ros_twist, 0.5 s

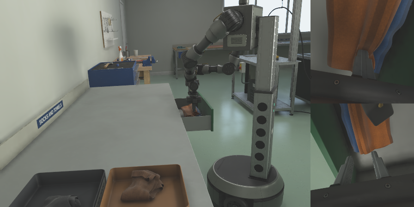R 474 -123 788, -1 -1 -100, 85 53 -2, 38. L 403 19 684, 0 0 -100, -85 -53 0, 0. Base. Camera -370 1859 1321, 50 -82 -27, -86 -51 -5

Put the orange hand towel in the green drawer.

right_twist: {linear: {x: -0.022, y: -0.007, z: 0.044}, angular: {x: 0.09, y: -0.16, z: 0.00}}
right_gripper: {position: 0.035}
left_twist: {linear: {x: -0.006, y: -0.004, z: -0.021}, angular: {x: 0.00, y: 0.00, z: 0.00}}
left_gripper: {position: 0.000}
cmd_vel: {linear: {x: 0.000, y: 0.000}, angular: {z: 0.000}}
